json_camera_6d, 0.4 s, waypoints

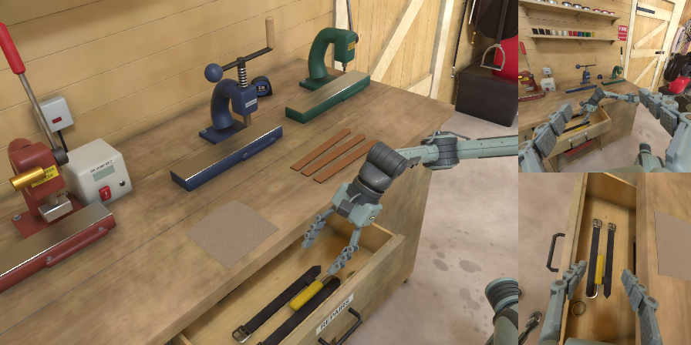R 133 172 942, -46 80 39, -61 -60 52, 68. L 352 9 469, -27 -43 86, 90 -42 7, 116. Camera 1582, -8 -80 -59
{"right": {"position": [0.133, 0.172, 0.942], "rotation": [-0.651, -0.005, -0.759, -0.606, -0.598, 0.524], "gripper": 0.068}, "left": {"position": [0.352, 0.009, 0.469], "rotation": [-0.335, -0.800, -0.497, 0.904, -0.422, 0.070], "gripper": 0.116}}

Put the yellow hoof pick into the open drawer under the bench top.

{"right": {"position": [0.146, 0.144, 0.919], "rotation": [-0.599, -0.088, -0.796, -0.553, -0.673, 0.491], "gripper": 0.070}, "left": {"position": [0.352, 0.008, 0.468], "rotation": [-0.335, -0.800, -0.497, 0.904, -0.422, 0.071], "gripper": 0.116}}
